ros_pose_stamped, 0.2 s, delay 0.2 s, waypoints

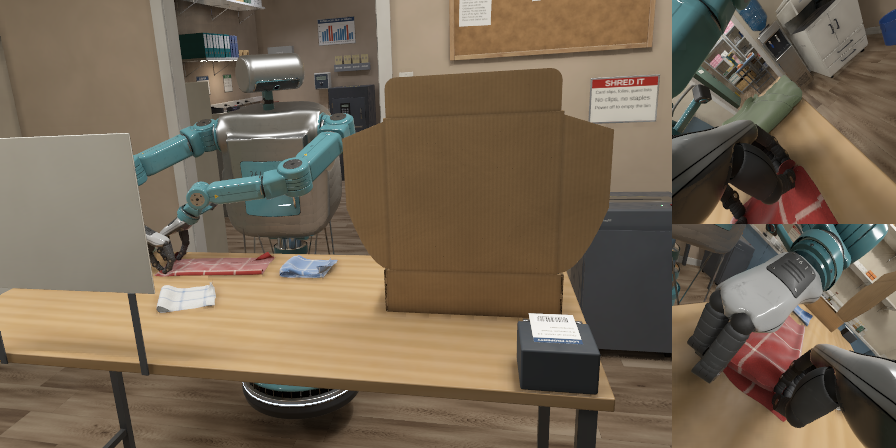R 549 -186 12, 0 7 -100, -3 100 7, 1, tips 16 42 120, 21 56 122, 4 60 123. L 451 -195 11, 0 0 -100, -10 99 0, 2, tips 16 -42 119, 20 -56 122, 4 -62 122. Base. Camera 1882 725 536, -93 -27 -27, -26 96 -7
right_pose: {position: {x: 0.5488, y: -0.1860, z: 0.0116}, orientation: {x: -0.014, y: 0.999, z: 0.035, w: 0.002}}
right_gripper: {position: 0.0008}
right_thumb: {thumb_x: 0.0163, thumb_y: 0.0424, thumb_z: 0.1198}
right_index: {index_x: 0.0207, index_y: 0.0561, index_z: 0.1224}
right_middle: {middle_x: 0.0042, middle_y: 0.0601, middle_z: 0.1228}
left_pose: {position: {x: 0.4508, y: -0.1954, z: 0.0113}, orientation: {x: -0.053, y: 0.999, z: -0.002, w: 0.001}}
left_gripper: {position: 0.0018}
left_thumb: {thumb_x: 0.0159, thumb_y: -0.0424, thumb_z: 0.1192}
left_index: {index_x: 0.0204, index_y: -0.0565, index_z: 0.1218}
left_middle: {middle_x: 0.0040, middle_y: -0.0618, middle_z: 0.1220}
base: {forward: 0.0000, left: 0.0000, turn_left: 0.000}

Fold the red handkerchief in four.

right_pose: {position: {x: 0.5477, y: -0.1822, z: 0.0076}, orientation: {x: -0.014, y: 0.999, z: 0.041, w: 0.001}}
right_gripper: {position: 0.0000}
right_thumb: {thumb_x: 0.0164, thumb_y: 0.0443, thumb_z: 0.1201}
right_index: {index_x: 0.0207, index_y: 0.0532, index_z: 0.1225}
right_middle: {middle_x: 0.0041, middle_y: 0.0588, middle_z: 0.1229}
left_pose: {position: {x: 0.4512, y: -0.1891, z: 0.0053}, orientation: {x: -0.052, y: 0.999, z: -0.009, w: 0.000}}
left_gripper: {position: 0.0000}
left_thumb: {thumb_x: 0.0181, thumb_y: -0.0556, thumb_z: 0.1134}
left_index: {index_x: 0.0202, index_y: -0.0447, index_z: 0.1185}
left_middle: {middle_x: 0.0049, middle_y: -0.0541, middle_z: 0.1212}
base: {forward: -0.0005, left: -0.0002, turn_left: 0.000}
